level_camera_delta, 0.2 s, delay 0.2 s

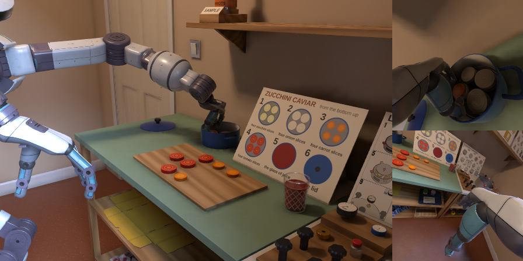R -301 357 686, 0 100 0, 100 0 9, 119, tips 21 -14 152, 30 130 154, 6 130 155. L 68 496 1488, -15 98 15, -51 6 -86, 32, tips 23 -22 138, 23 -95 140, 9 -54 92. Base. Camera 543, 0 32 95, 100 0 0

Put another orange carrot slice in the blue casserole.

R500500500 L502472497500501500503t497502501i500500500m500500500
